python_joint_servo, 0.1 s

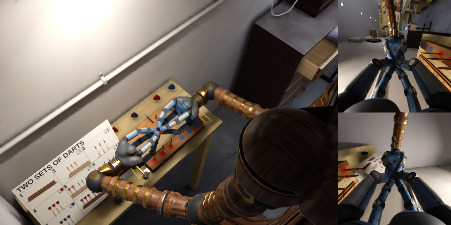R joints -31 2 28 75 90 -86 -53, 537 75 230, 2 100 1, 77 -2 64, 5, tips 0 -12 178, 11 0 180, -1 12 179, -13 0 179. L joints -12 7 36 70 80 -113 -56, 538 119 230, 0 -100 0, -76 0 -66, 5, tips 0 13 179, 12 0 179, 0 -12 179, -13 1 179. Torso joints 712. Base. Camera 46 575 1431, 37 -40 -84, -70 -71 3
right.servo_j([-0.542, 0.036, 0.489, 1.311, 1.579, -1.494, -0.925])
right.gripper.move(0.005)
right.move_thumb(0.000, -0.012, 0.178)
right.move_index(0.011, 0.000, 0.180)
right.move_middle(-0.001, 0.012, 0.179)
right.move_ring(-0.013, 0.000, 0.179)
left.servo_j([-0.201, 0.131, 0.636, 1.227, 1.388, -1.968, -0.976])
left.gripper.move(0.005)
left.move_thumb(0.000, 0.013, 0.179)
left.move_index(0.012, 0.000, 0.179)
left.move_middle(0.000, -0.012, 0.179)
left.move_ring(-0.013, 0.001, 0.179)
torso.move(0.712)
base.move(0.000, 0.000, 0.000)

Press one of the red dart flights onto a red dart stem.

right.gripper.move(0.000)
right.move_thumb(0.000, -0.003, 0.173)
right.move_index(-0.005, 0.000, 0.169)
right.move_middle(0.000, -0.003, 0.170)
right.move_ring(0.002, 0.000, 0.170)
left.gripper.move(0.000)
left.move_thumb(0.000, 0.007, 0.176)
left.move_index(0.005, -0.001, 0.175)
left.move_middle(0.000, -0.002, 0.174)
left.move_ring(-0.005, 0.000, 0.175)
